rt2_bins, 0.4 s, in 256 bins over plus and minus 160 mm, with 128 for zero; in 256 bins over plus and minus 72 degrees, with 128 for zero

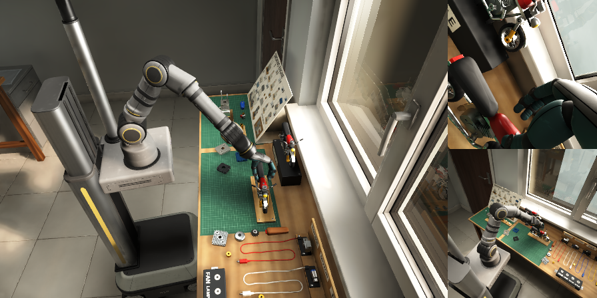R 506 -222 137, -4 -31 -95, 99 -12 0, 32, tips 12 17 105, 20 61 106, 5 61 106. Base. Camera 264 -956 998, 10 72 -68, 98 -19 -5

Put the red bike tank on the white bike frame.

0 123 131 149 128 128 128 72 128 117 128 128 139 128 129 140 128 128 128 128
